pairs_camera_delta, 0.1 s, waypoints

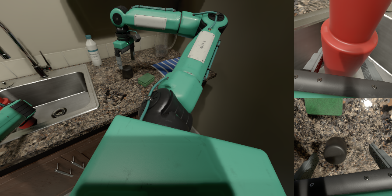R -114 -205 609, 0 69 72, -46 64 -61, 109. L -703 72 549, -85 9 52, 33 -67 66, 73. Head -74 46. Camera 1327, 0 -70 -72

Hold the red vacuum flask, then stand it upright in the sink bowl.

R: position x=+1 y=+0 z=-1 rotation rx=+0.5 ry=-0.3 rz=+0.3 | L: position x=+1 y=+18 z=+18 rotation rx=+0.1 ry=+0.6 rz=+0.7 grip=-10 | head pan=+0.3 tilt=-0.1
